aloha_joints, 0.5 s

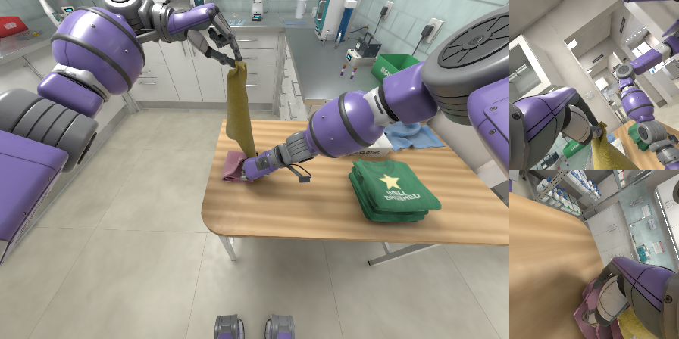R joints 126 17 -147 91 50 14 2, 516 6 826, 44 17 -88, -33 94 2, 29, tips 15 16 124, 15 77 126, 6 43 74, -10 40 66. L joints 102 24 -45 50 131 -85 -69, 594 47 1164, -6 -69 -72, 7 72 -70, 0, tips 18 -41 123, 16 -57 125, 6 -45 63, -11 -43 56. Torso joints 434. Base. Head 0 52. Camera 161 0 1310, 62 0 -78, 0 -100 0
[1.782, 0.418, -0.777, 0.874, 2.292, -1.477, -1.201, 0.00, 0.018, -0.041, 0.123, 0.016, -0.057, 0.125, 0.006, -0.045, 0.063, -0.011, -0.043, 0.056, 2.198, 0.290, -2.561, 1.592, 0.870, 0.242, 0.033, 0.31, 0.015, 0.016, 0.124, 0.015, 0.077, 0.126, 0.006, 0.043, 0.074, -0.010, 0.040, 0.066, 0.434, 0.000, 0.000, 0.000, -0.002, 0.902]

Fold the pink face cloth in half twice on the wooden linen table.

[1.782, 0.418, -0.777, 0.873, 2.292, -1.476, -1.201, 0.00, 0.017, -0.056, 0.117, 0.019, -0.039, 0.118, 0.006, -0.045, 0.063, -0.011, -0.043, 0.055, 2.197, 0.292, -2.559, 1.593, 0.870, 0.240, 0.030, 0.31, 0.015, 0.017, 0.124, 0.015, 0.077, 0.126, 0.006, 0.043, 0.074, -0.010, 0.040, 0.066, 0.434, 0.000, 0.000, 0.000, -0.001, 0.902]
